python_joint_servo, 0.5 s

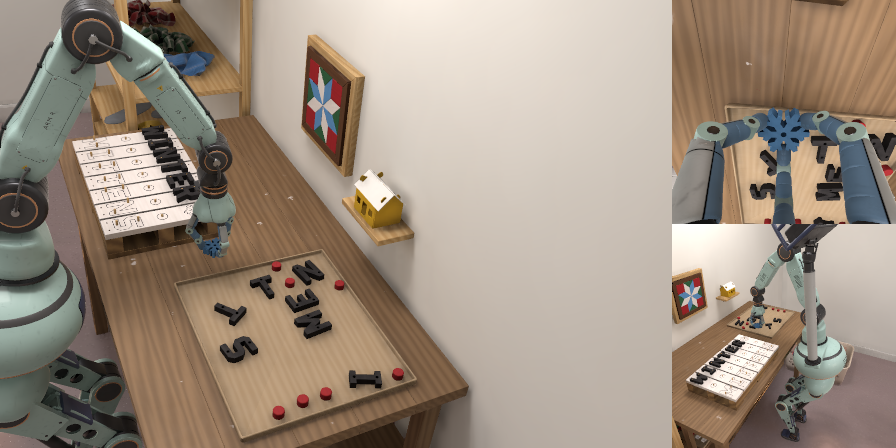R joints 8 14 125 2 32 16, 359 -54 95, 0 0 -100, 90 -43 0, 40, tips 0 -28 146, 24 14 146, -24 14 146. Torso joints 246. Base. Camera -41 -1250 1077, 42 70 -58, 88 -46 9
arm.servo_j([0.141, 0.237, 2.189, 0.040, 0.553, 0.276])
arm.gripper.move(0.040)
arm.move_thumb(0.000, -0.028, 0.146)
arm.move_index(0.024, 0.014, 0.146)
arm.move_middle(-0.024, 0.014, 0.146)
torso.move(0.246)
base.move(0.000, 0.000, 0.000)

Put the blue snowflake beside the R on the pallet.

arm.servo_j([-0.193, 0.172, 2.131, -0.040, 0.680, 0.740])
arm.gripper.move(0.026)
arm.move_thumb(0.000, -0.020, 0.143)
arm.move_index(0.013, 0.007, 0.142)
arm.move_middle(-0.013, 0.007, 0.142)
